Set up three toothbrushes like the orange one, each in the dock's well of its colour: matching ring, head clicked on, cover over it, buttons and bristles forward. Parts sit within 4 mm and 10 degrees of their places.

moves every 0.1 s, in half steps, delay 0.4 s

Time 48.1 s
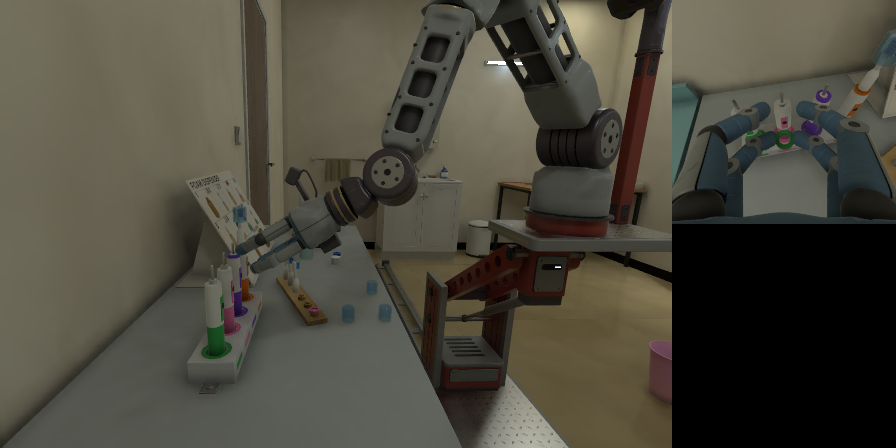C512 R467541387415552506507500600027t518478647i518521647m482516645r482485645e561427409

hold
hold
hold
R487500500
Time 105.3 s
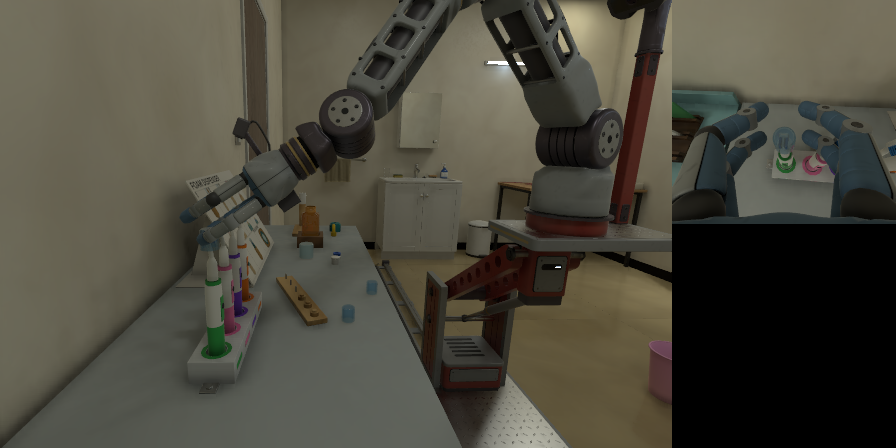C512 R453528376418556488486500599031t519476647i518523646m482527646r482472646e561424415

R526482507
R548482514
R566496523
R579514536
R584532544
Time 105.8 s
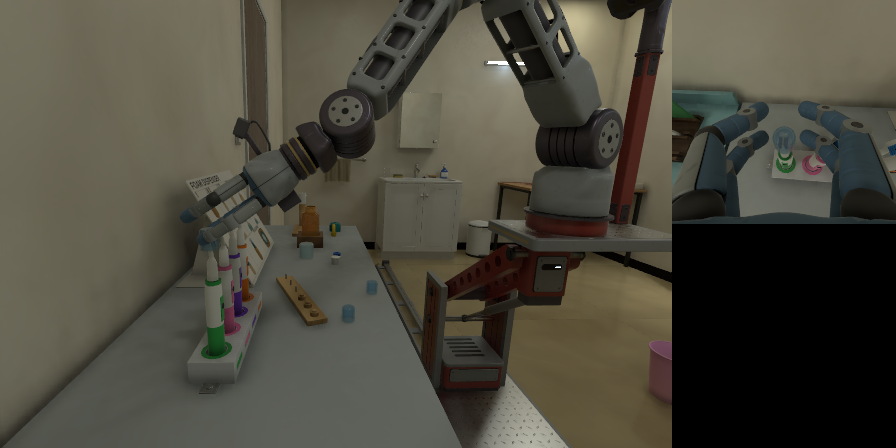C512 R454526377418556488486500599031t519476647i518523646m482526646r482474647e563421415

R583546553
R580550555
R576556557
R573558556
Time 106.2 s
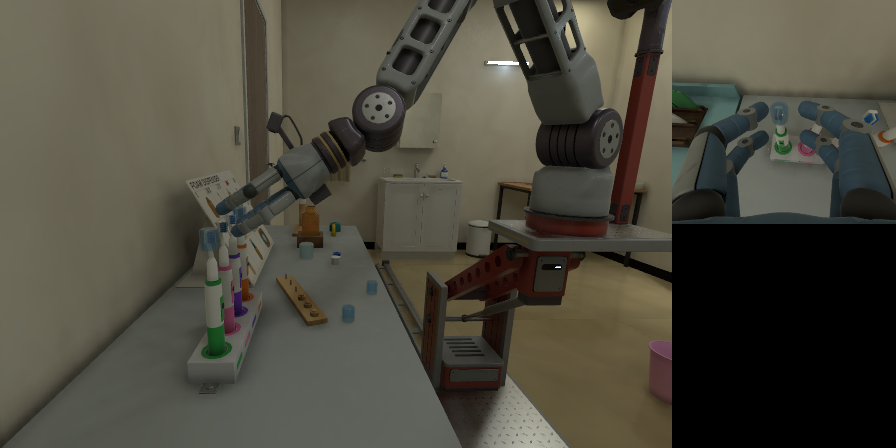C512 R468527382418555488486500599031t519476647i518523646m482526646r482474647e569415417

R570562556
R567564559
R563566560
R561568561
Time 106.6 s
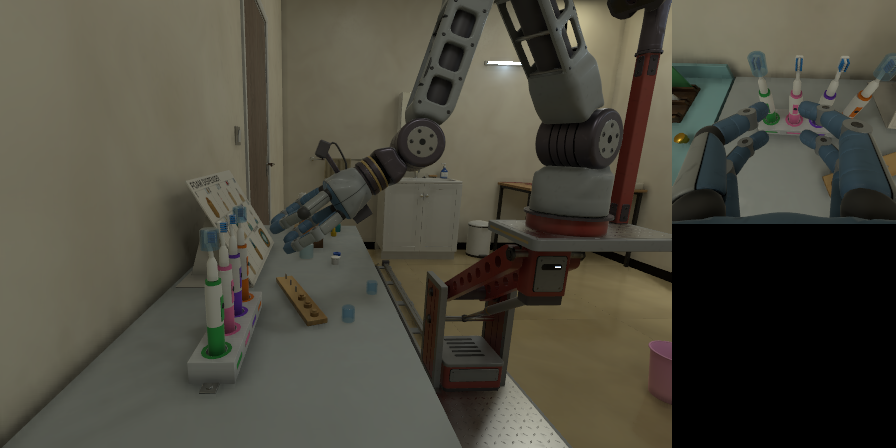C512 R485537393418555488486501599031t519476647i518523646m482526646r482474647e568415419

R558572561
R551574561
R540570558
R529562551502502499500
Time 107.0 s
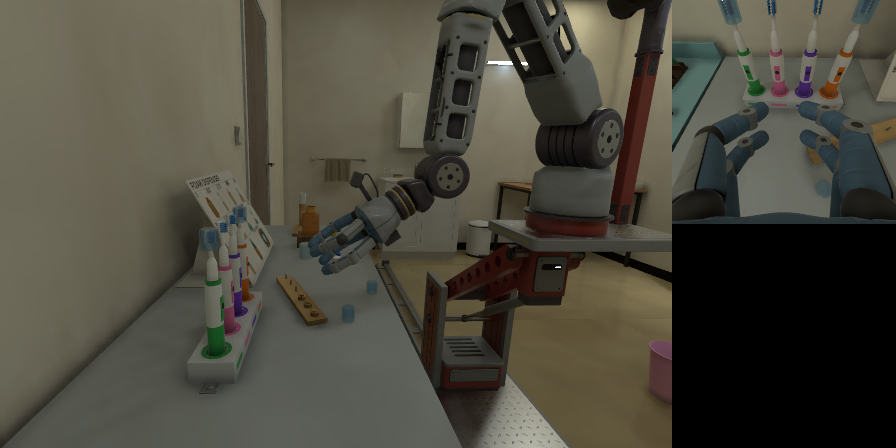C512 R498550405418556488486501599031t519476647i518523646m482526646r482474647e560422419

R512550537
R501536523
R496518511
hold
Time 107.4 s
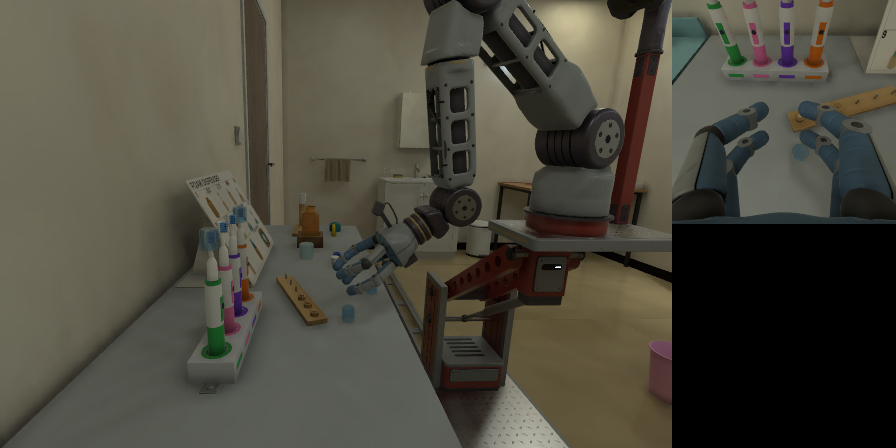C512 R508564416418556488486501599031t519476647i518523646m482526646r482474647e548436421

R499500498
hold
hold
R493514498
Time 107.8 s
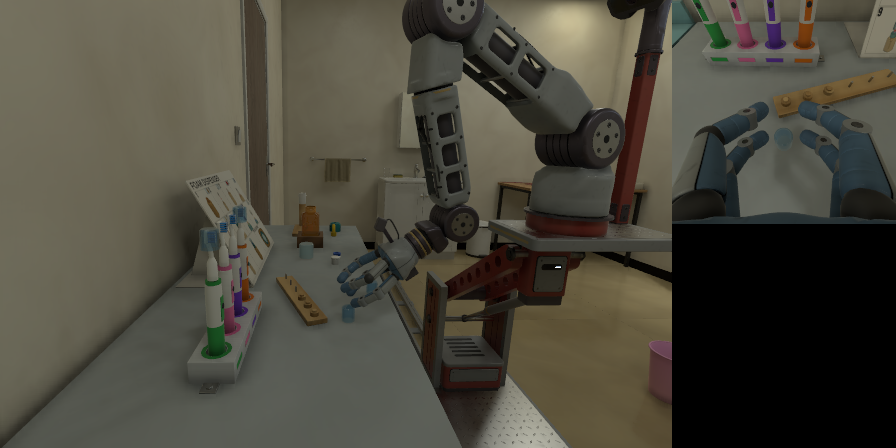C512 R509570421418556489486500599031t519476647i518523646m482526646r482474647e544442423

R489528496
R489536496
R496532498
R497520500
hold
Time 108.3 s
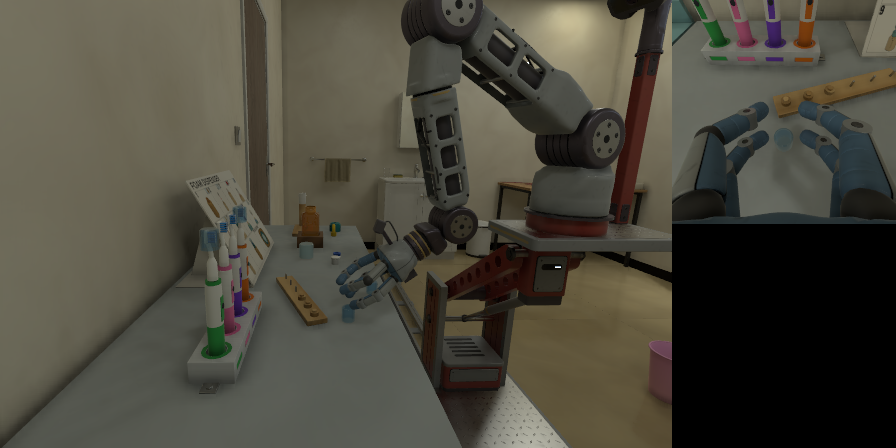C512 R507573420418556489486500599031t519476647i518523646m482526646r482474647e543444422

hold
hold
Rm500490501r500509502
Rm500482494r500518494
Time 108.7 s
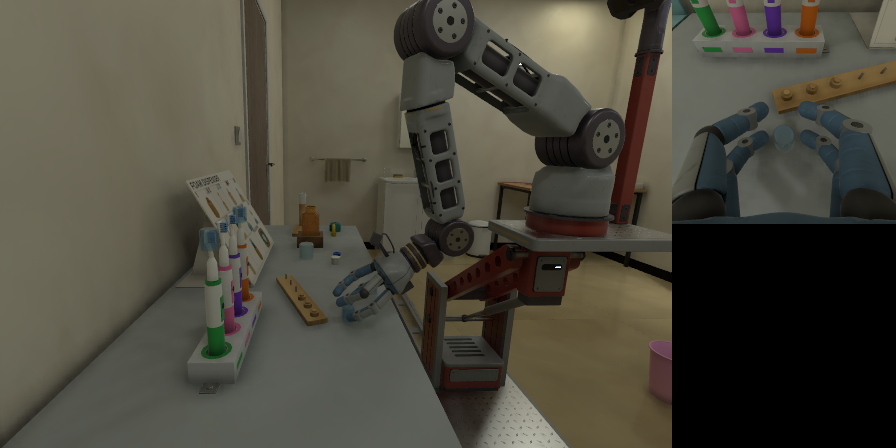C512 R507577420418556489486500599031t519476647i518523646m482526646r482474647e541449422

Rm500482494r500518494
Rm500482493r500518493
Rm500483493r500518493
hold
Rm500483493
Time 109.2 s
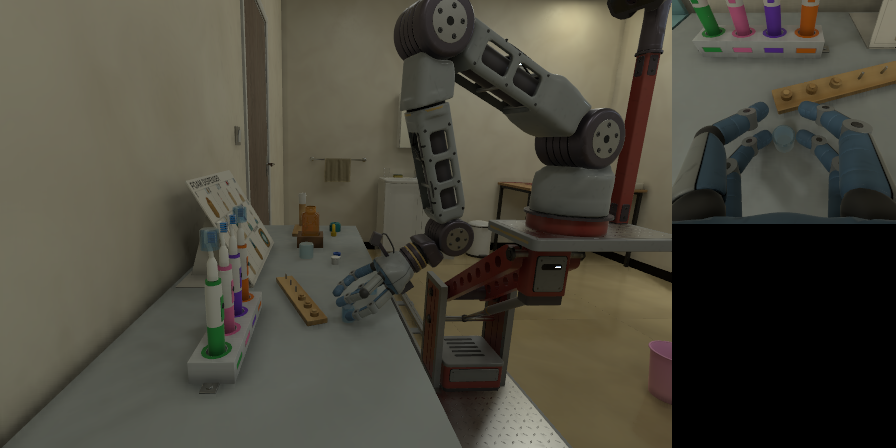C512 R507577420418556489486500599031t519476647i518523646m482518646r482481646e541449422

hold
hold
R499486498
R493470495
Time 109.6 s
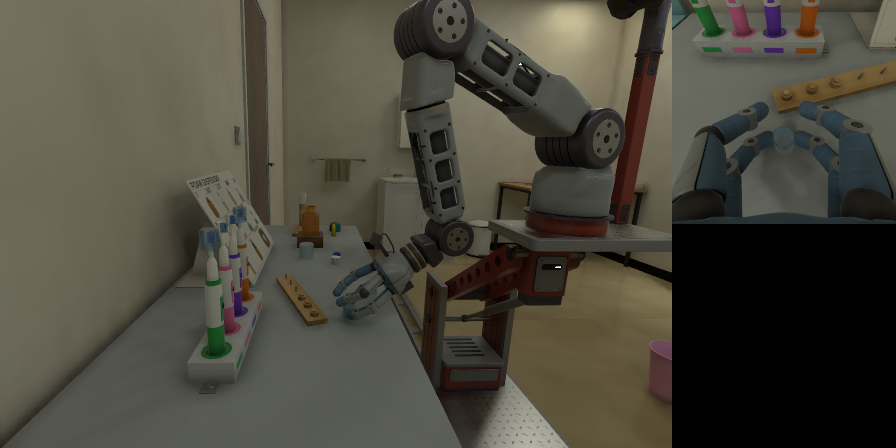C512 R507577420418556489486500599031t519476647i518523646m482518645r482481646e541449422

R480454488500498500500
R465444480
R451430473
R443422467500498500500
R438418463
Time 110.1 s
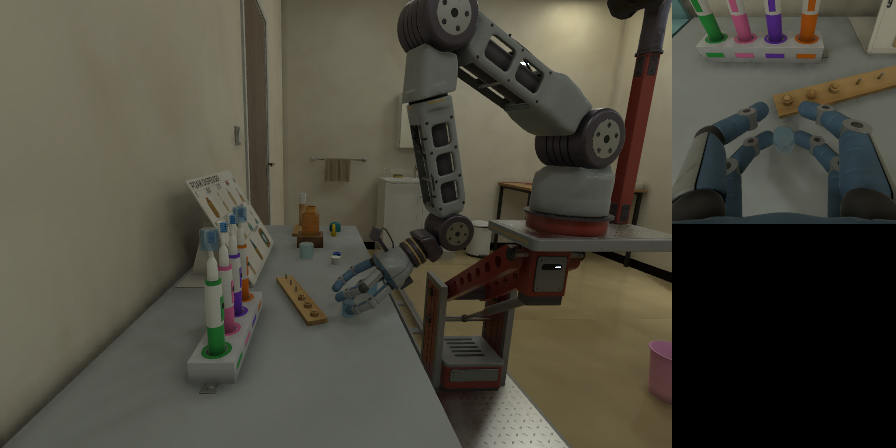C512 R505572419418556488486500599031t519476647i518523646m482518645r482481646e544443422

R436418464500498500500
R436418464500498500500
R436418464500496500500
R437418462
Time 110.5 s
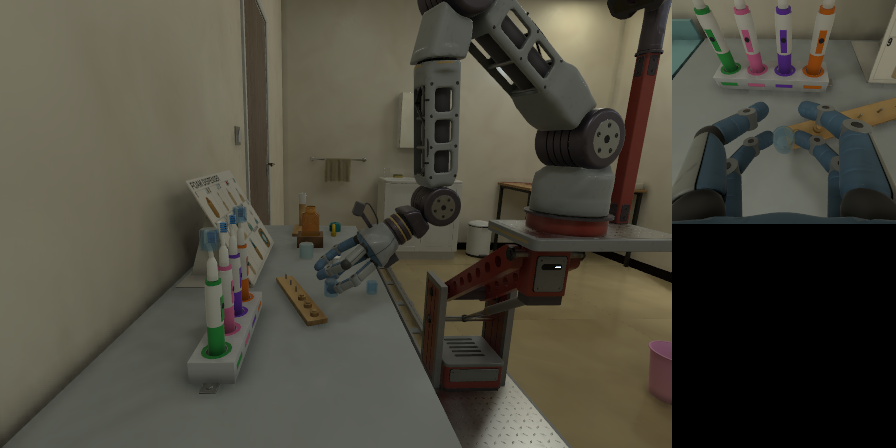C512 R494557413418556487485500599031t519476647i518523646m482518645r482481646e553428424

R435420463
R434422461498498501500
R435424463
R441430466500498500500
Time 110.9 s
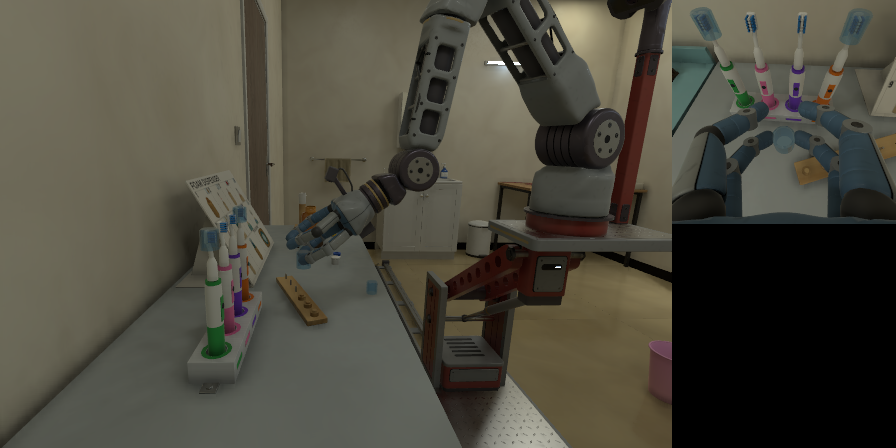C512 R481541405419556486483500599031t519476647i518523646m482518645r482481646e563417426

R447438471500498500500
R459458479
R472474485500498500500
R485488492
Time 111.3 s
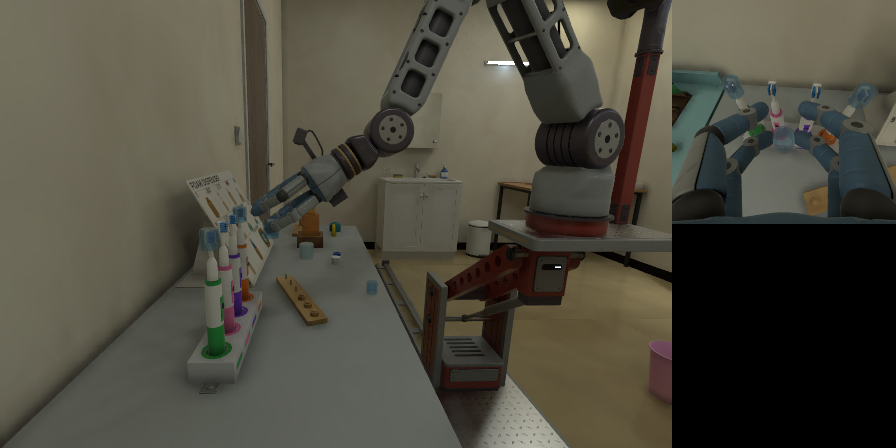C512 R468525398418556485482500598031t519476647i518523646m482518645r482481646e568412427

hold
hold
R500500500
hold
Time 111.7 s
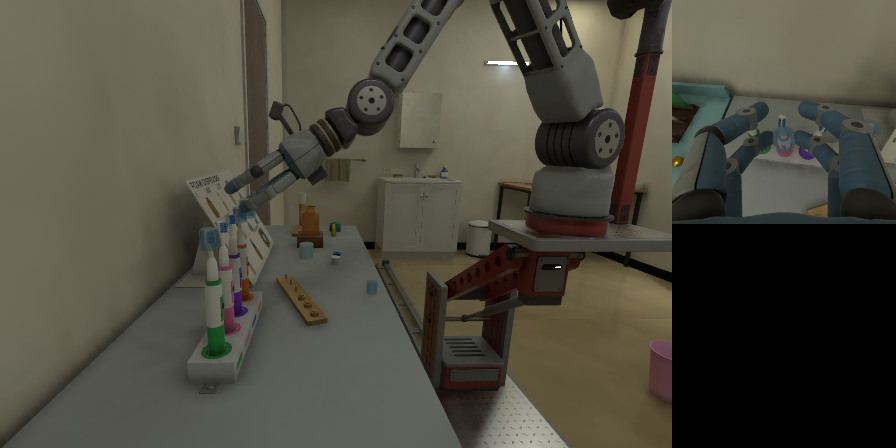C512 R462519394419556484481500598031t519476647i518523646m482518645r482481646e569411428

R490500498
R478498495
R467498491
R463500490
R465502490
R476506494
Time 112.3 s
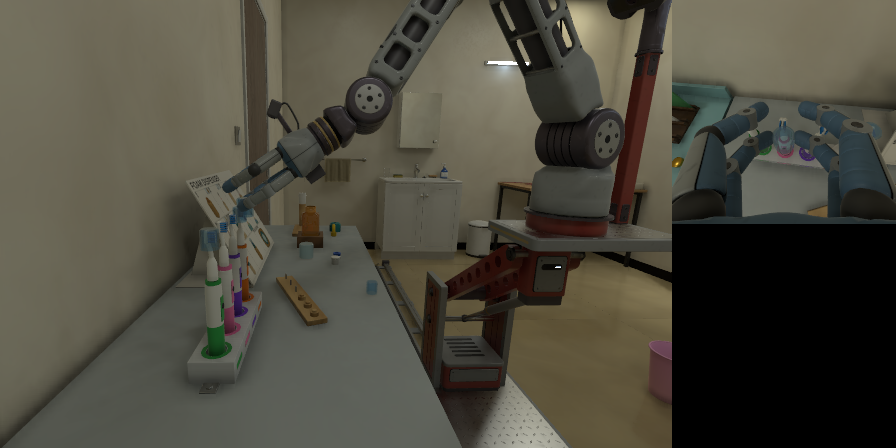C512 R460519394419556484481500598031t519476647i518523646m482518645r482481646e568412427

R487508497
R496508498
R500512500
R500520500
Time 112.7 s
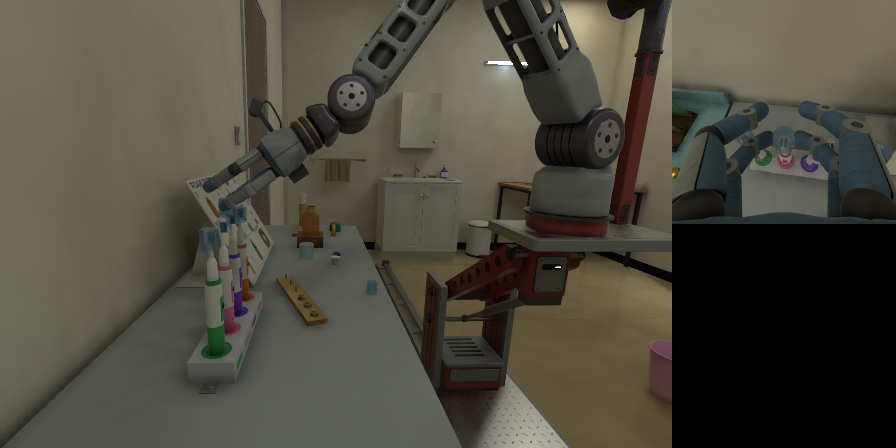C512 R453519392419556484481500598031t519476647i518523646m482518645r482481646e564416426

R498524501
R497524500
R499522498
R500522500
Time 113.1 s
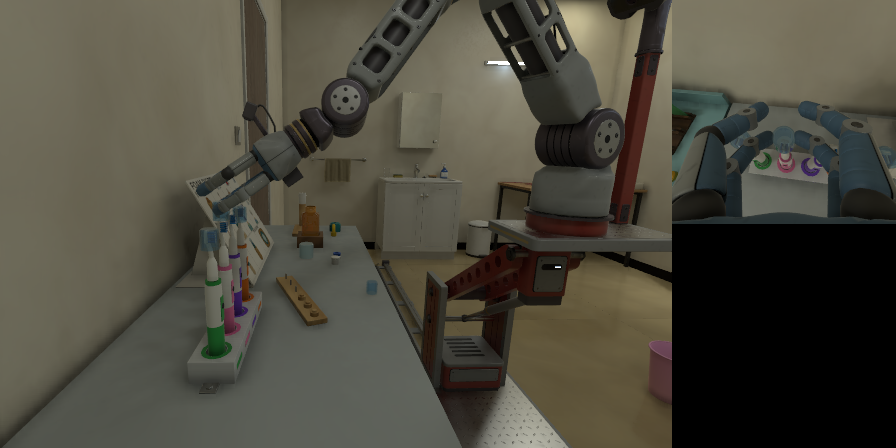C512 R453521392419556484481500598031t519476647i518523646m482518645r482481646e563417426

R500516500
hold
hold
R500500500
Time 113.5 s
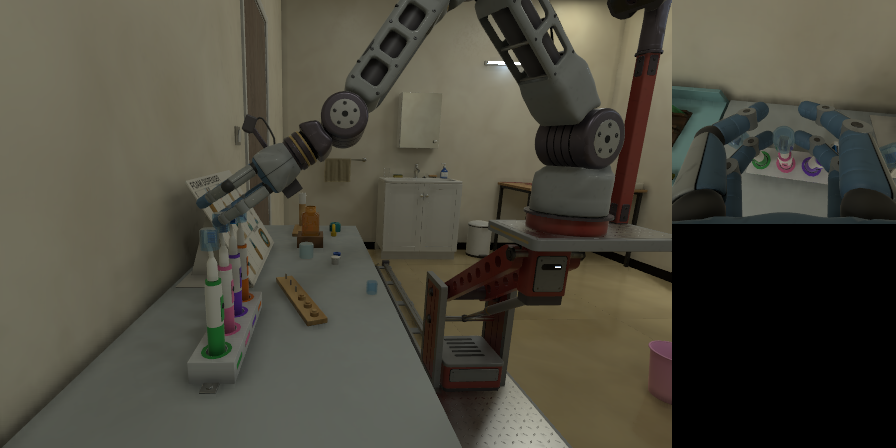C512 R452526392419556484481500598031t519476647i518523646m482518645r482481646e560420425

hold
Rm500505500r500495500
Rm500511500r500489500
Rm500510499r500489499
Rm500510500r500491500
Rm500502501r500499501
Rm500499502r500503501
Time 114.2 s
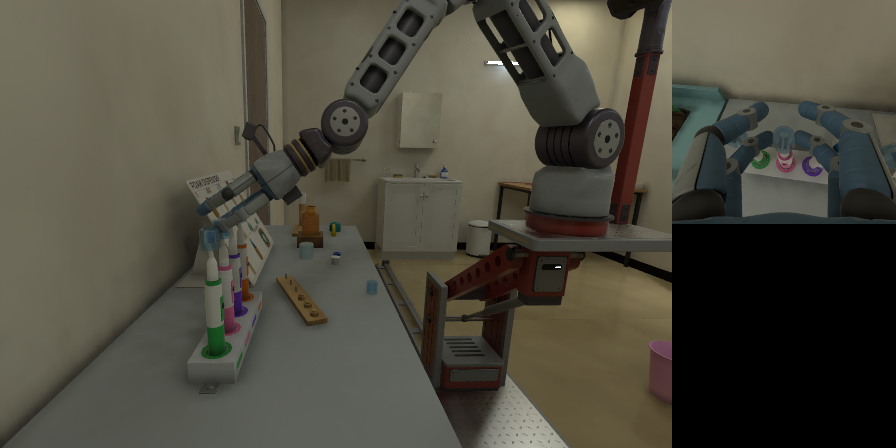C512 R452528392419556484481500598031t519476647i518523646m482520645r482479646e560420425

hold
Rm500498501
Rm500498500
hold
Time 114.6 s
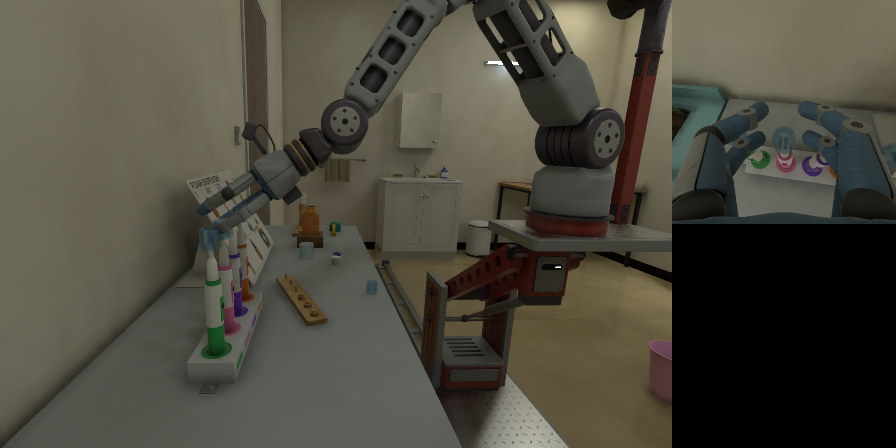C512 R452528392419556484481500598031t519476647i518523646m482529645r482470646e560420425

hold
R513486503
R529474507
R551468520500498500500
R564478533500496500500
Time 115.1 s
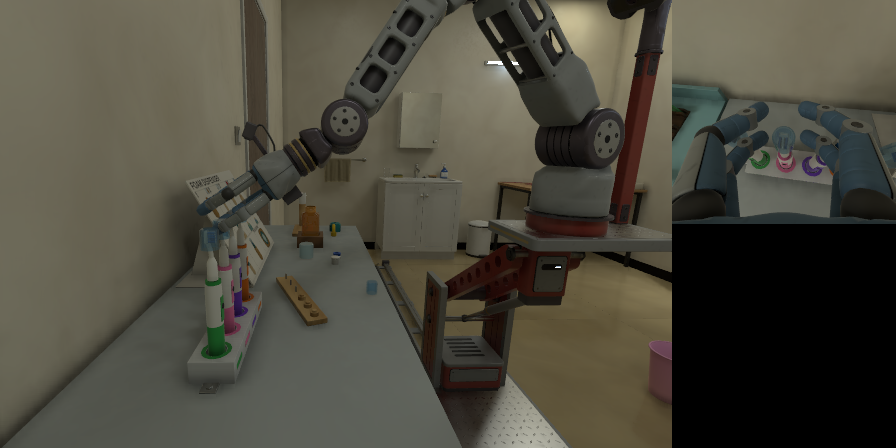C512 R452528392419556484481500598031t519476647i518523646m482526646r482473646e560420425

R576494554500492500500
R584518566500490500500
R584536576500488500500
R583546574500486500500
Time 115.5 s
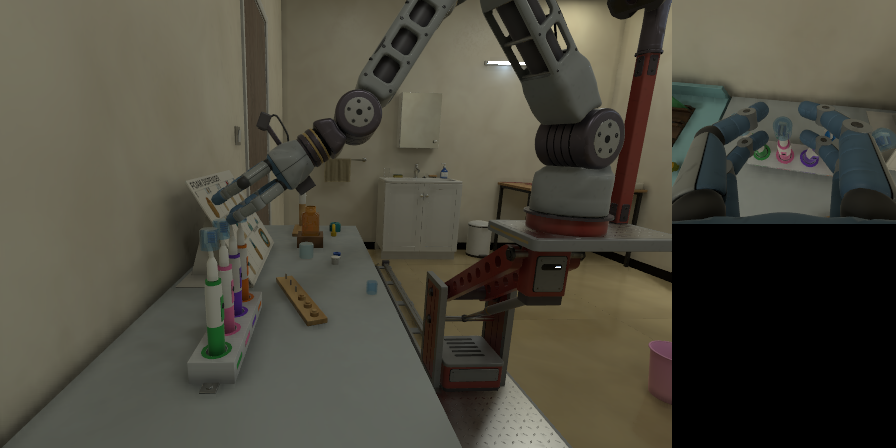C512 R461522396419556483479500598031t519476647i518523646m482526646r482473646e567413428

R578552575500486500500
R576556575500486500500
R574560576500486500500
R573562578500486500500
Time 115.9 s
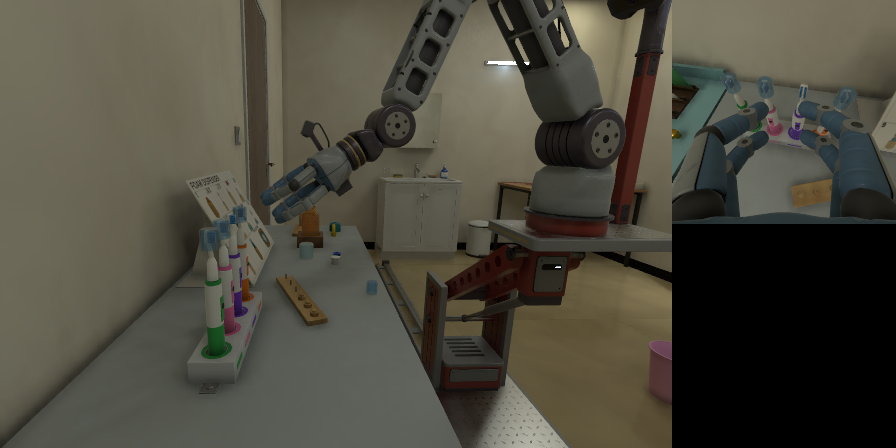C512 R478528410420556476471500596031t519476647i518523646m482526646r482473646e569409436

R571564576501486502500
R568564576501486502500
R568566576500486500500
R568566576500486500500
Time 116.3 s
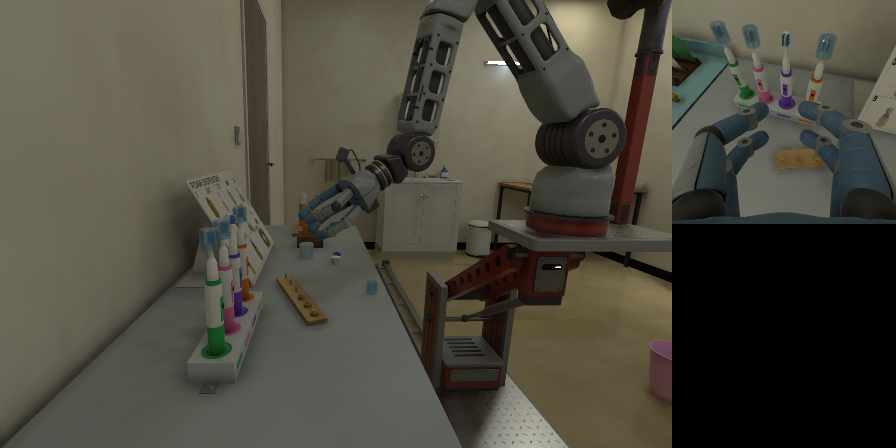C512 R494539424423555468462500592031t519476647i518523646m482526646r482473646e563413447

R567568574500486500500
R566568573500486500500
R560564569500486500500
R554560562500488500500
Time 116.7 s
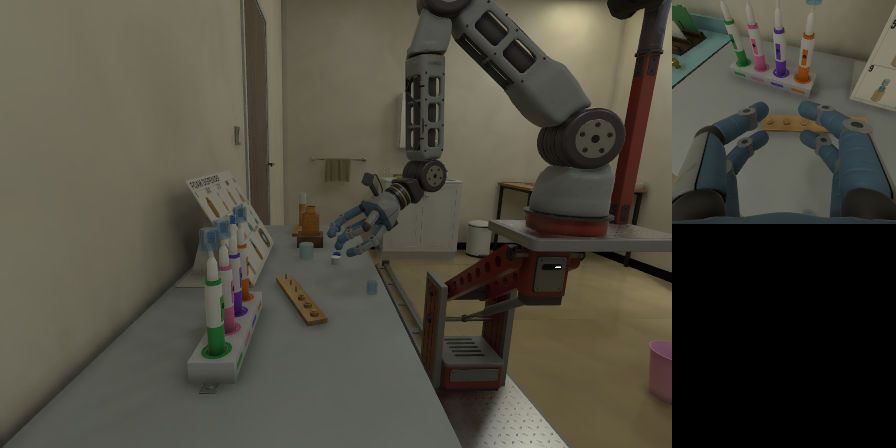C512 R508552439426555461453500588031t519476647i518523646m482526646r482473646e553424465

R541548546500490500500
R526536531
R512518514502496499500
hold
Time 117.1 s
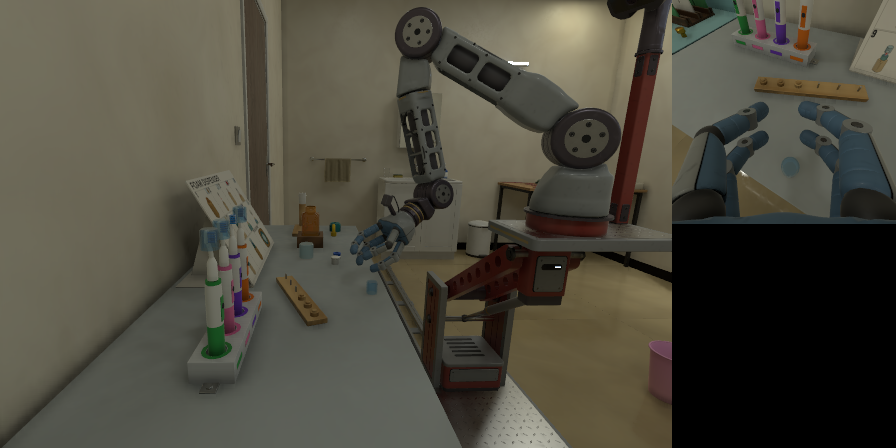C512 R521565453430554454445500584031t519476647i518523646m482526646r482473646e549438489

R500500500
hold
hold
R495514494
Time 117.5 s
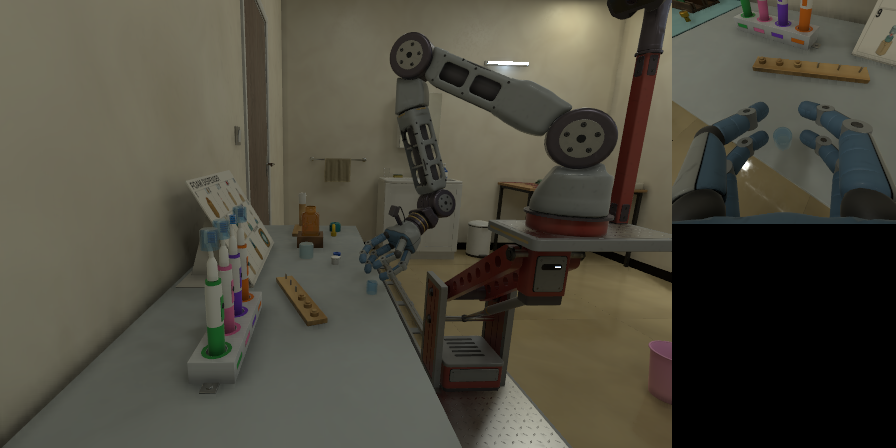C512 R524570456431554452442500582031t519476647i518523646m482526646r482473646e549443497

R493528488
R491536486
R495530494
R496520498
hold
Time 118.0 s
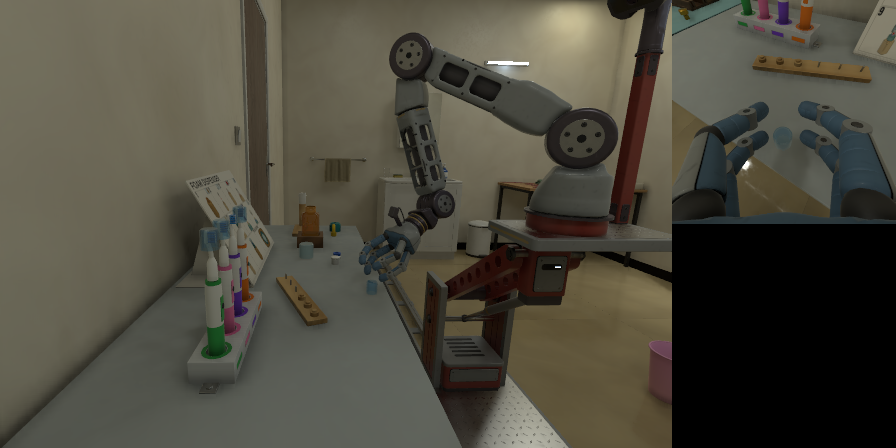C512 R523572455431555452442500582031t519476647i518523646m482526646r482473646e547446496

hold
hold
Rm500490501r500508502
Rm500482494r500518494
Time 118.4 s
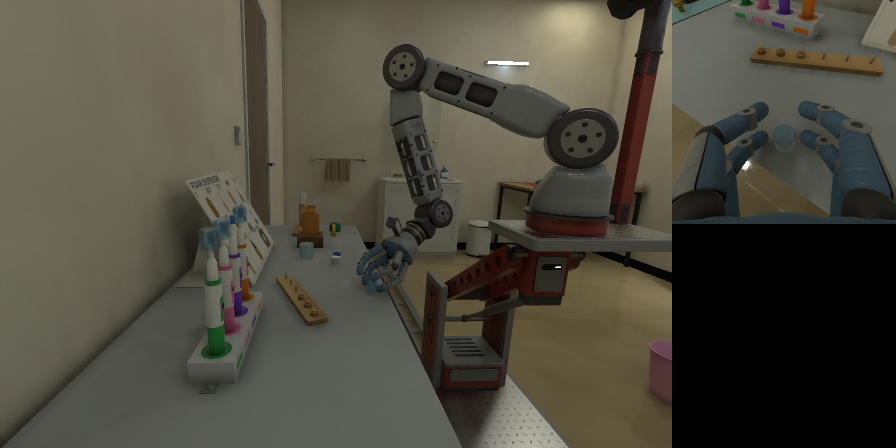C512 R523577454431555452443500582031t519476647i518523646m482526646r482473646e544451495

Rm500482494r500518494
Rm500482493r500518493
Rm500483493r500518493
hold
hold
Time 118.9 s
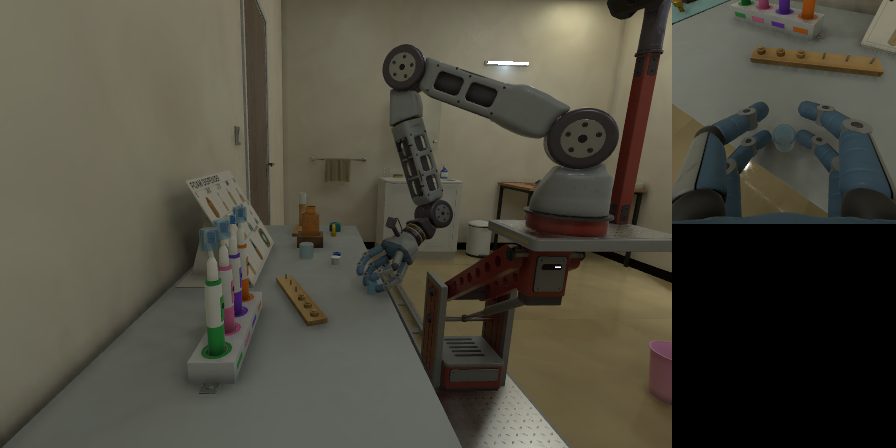C512 R523577454431555452443500582031t519476647i518523646m482518645r482481646e544451495

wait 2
R499482498
R493462495500502500500
R477442482500506500500
R460432468500512500500
R444426455500516500500
R434426449498518501500
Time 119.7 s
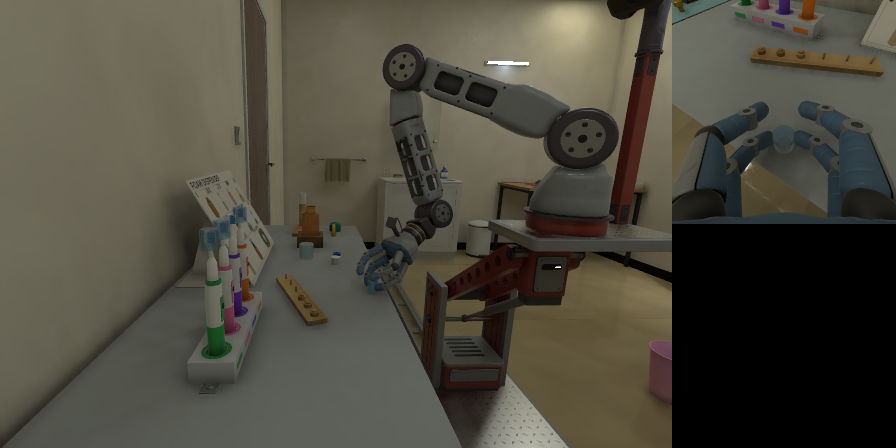C512 R522574454431555452443500582031t519476647i518523646m482518645r482481645e546447494

R429428442498518501500
R427432441500520500500
R424432441500520500500
R424434441500522500500
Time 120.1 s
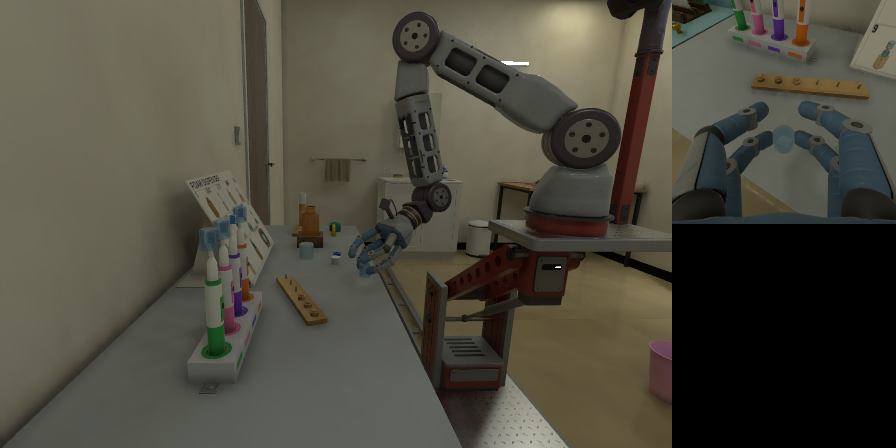C512 R514561448428555458450500586031t519476647i518523646m482518645r482481645e549431475

R424434441500522500500
R426436439500520500500
R424436441501520502500
R424438441501520502500
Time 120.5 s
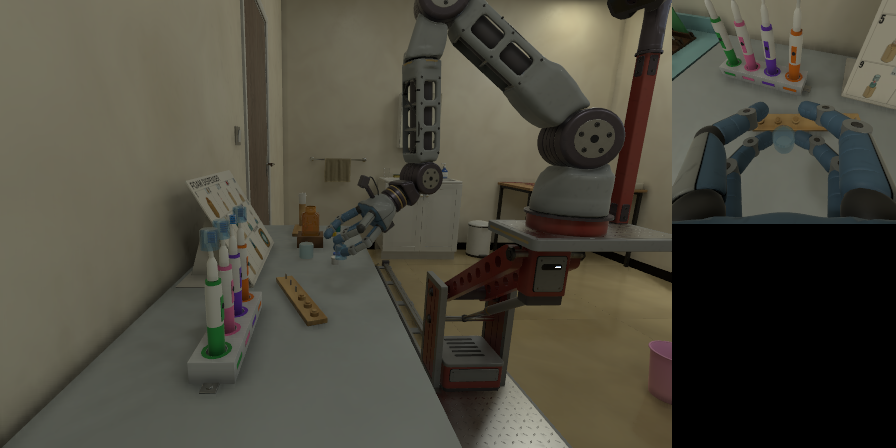C512 R498547437423555468462500592031t519476647i518523646m482518645r482481645e557418454

R423438439500520500500
R424438441498520501500
R429446442498520501500
R436454449500518500500
